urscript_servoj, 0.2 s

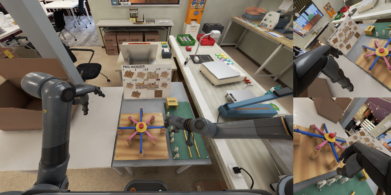R joints 60 78 -111 114 -50 -12 122, 429 -143 133, 11 11 -99, 68 72 16, 24, tips 17 26 123, 25 67 125, 6 67 125, -13 40 67. L joints 6 19 4 140 31 -107 2, 459 253 342, -1 1 -100, -94 34 1, 96, tips 17 13 122, 29 -106 123, 6 -107 125, -18 -107 121. Torso joints 747. Base. Head 0 49. Camera 128 -1 757, 66 0 -75, 0 -100 0
servoj([1.0482, 1.3549, -1.9384, 1.9878, -0.8727, -0.2028, 2.1346]) # right
rq_move(190) # right
set_thumb([0.017, 0.026, 0.123]) # right
set_index([0.025, 0.067, 0.125]) # right
set_middle([0.006, 0.067, 0.125]) # right
set_ring([-0.013, 0.040, 0.067]) # right
servoj([0.1045, 0.3395, 0.0623, 2.4443, 0.5327, -1.8591, 0.0361]) # left
rq_move(0) # left
set_thumb([0.017, 0.013, 0.122]) # left
set_index([0.029, -0.106, 0.123]) # left
set_middle([0.006, -0.107, 0.125]) # left
set_ring([-0.018, -0.107, 0.121]) # left
set_torso([0.747])
set_base([0.000, 0.000, 0.0000])
set_head([-0.0015, 0.8484])

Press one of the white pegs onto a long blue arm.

servoj([0.7787, 1.3635, -1.6744, 1.8822, -1.1801, -0.1253, 2.3572]) # right
rq_move(212) # right
set_thumb([0.018, 0.038, 0.120]) # right
set_index([0.025, 0.062, 0.123]) # right
set_middle([0.006, 0.061, 0.122]) # right
set_ring([-0.013, 0.040, 0.066]) # right
servoj([0.1049, 0.3402, 0.0628, 2.4427, 0.5328, -1.8582, 0.0352]) # left
set_base([0.000, 0.000, 0.0006])
